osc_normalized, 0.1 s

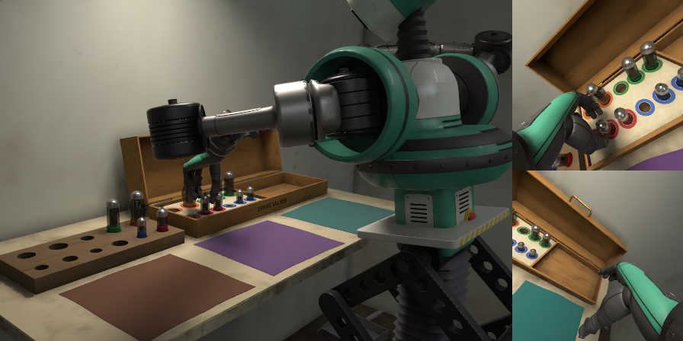R 459 -305 1039, 0 0 -100, 100 0 0, 96, tips 15 -12 123, 21 106 124, 4 106 125, -13 107 122, -28 104 102. L 549 98 866, 1 1 -100, -100 -5 -1, 39, tips 15 -20 125, 24 -73 125, 6 -74 125, -10 -40 66, -22 -39 60. Base. Camera -399 932 1209, 66 -72 -21, -73 -68 2

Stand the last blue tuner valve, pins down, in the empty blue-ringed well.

[0.000, 0.000, 0.000, 0.000, 0.000, 0.000, -1.00, 0.000, 0.000, 0.000, 0.000, 0.000, 0.000, 0.000, 0.000, 0.000, 0.000, 0.000, 0.000, 0.000, 0.000, 0.000, -0.002, 0.022, 0.098, 0.000, 0.000, 0.000, 0.19, 0.000, 0.000, 0.000, 0.000, 0.000, 0.000, 0.000, 0.000, 0.000, 0.000, 0.000, 0.000, 0.000, 0.000, 0.000, 0.000, 0.000, 0.000]
